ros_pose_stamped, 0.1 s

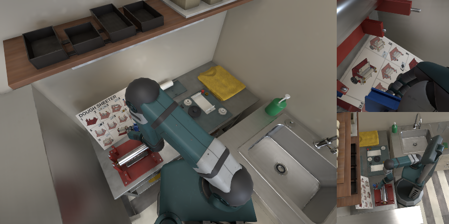R 391 371 175, 83 14 -54, -17 99 -1, 19, tips 16 29 124, 24 64 125, 6 64 125. Base. Camera 9 174 971, 53 1 -85, 1 -100 0
pose: {position: {x: 0.3906, y: 0.3714, z: 0.1751}, orientation: {x: -0.075, y: 0.875, z: 0.037, w: 0.476}}
gripper: {position: 0.0193}
thumb: {thumb_x: 0.0155, thumb_y: 0.0293, thumb_z: 0.1243}
index: {index_x: 0.0236, index_y: 0.0637, index_z: 0.1254}
middle: {middle_x: 0.0062, middle_y: 0.0637, middle_z: 0.1251}
base: {forward: 0.0000, left: 0.0000, turn_left: 0.000}

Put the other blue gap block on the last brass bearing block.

pose: {position: {x: 0.3464, y: 0.4046, z: 0.1840}, orientation: {x: -0.122, y: 0.871, z: 0.063, w: 0.472}}
gripper: {position: 0.0046}
thumb: {thumb_x: 0.0164, thumb_y: 0.0389, thumb_z: 0.1220}
index: {index_x: 0.0226, index_y: 0.0589, index_z: 0.1238}
middle: {middle_x: 0.0060, middle_y: 0.0597, middle_z: 0.1237}
